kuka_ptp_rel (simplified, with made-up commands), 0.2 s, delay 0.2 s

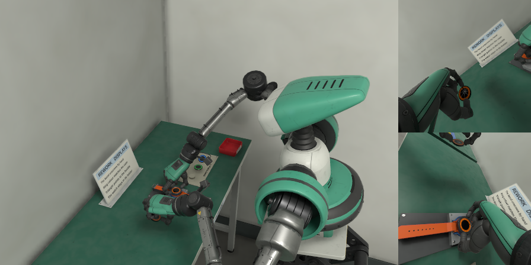R joints 118 37 -124 107 84 -27 18, 512 -31 26, 0 1 -100, 57 82 1, 24, tips 12 21 107, 16 75 108, 6 45 63, -10 42 57, -22 42 51. L joints 29 68 -27 142 22 -68 60, 488 199 114, 36 -2 -93, -93 5 -37, 21, tips 16 -22 107, 17 -70 108, 6 -45 63, -10 -43 56, -22 -42 50. Torso joints 183. Base. Camera 38 1015 1048, 29 -79 -54, -94 -35 1

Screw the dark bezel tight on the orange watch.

R: PTP_REL {A1 -0.68, A2 0.10, A3 1.11, A4 1.21, A5 -5.99, A6 -3.19, A7 9.62}
R: GRIP(9.2)
L: PTP_REL {A1 -0.09, A2 0.12, A3 0.08, A4 0.04, A5 0.02, A6 0.08, A7 0.08}
L: GRIP(5.7)
